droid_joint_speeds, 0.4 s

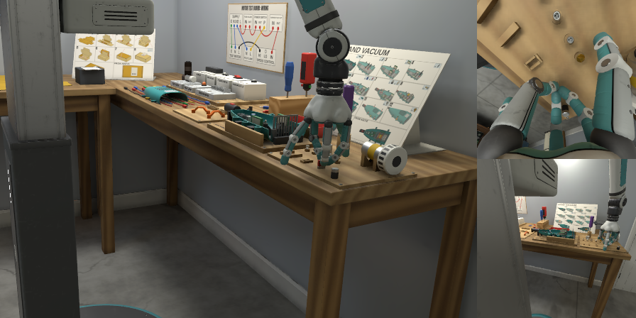R joints 41 60 92 0 28 48, 476 -367 881, 0 -1 -100, 2 -100 1, 1, tips 0 -7 144, 89 -29 145, 5 8 145, -6 7 146, -89 -29 145. Torso joints 856. Base. Camera -221 -1229 1179, 46 84 -27, 88 -47 4

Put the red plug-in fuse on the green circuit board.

[0.00, 0.03, -0.02, 0.00, -0.01, 0.00, 0.74, 0.000, 0.000, 0.000, 0.000, 0.000, 0.000, 0.000, 0.000, 0.000, 0.000, 0.000, 0.000, 0.000, 0.000, 0.000, 0.000, 0.000, 0.000, 0.000]
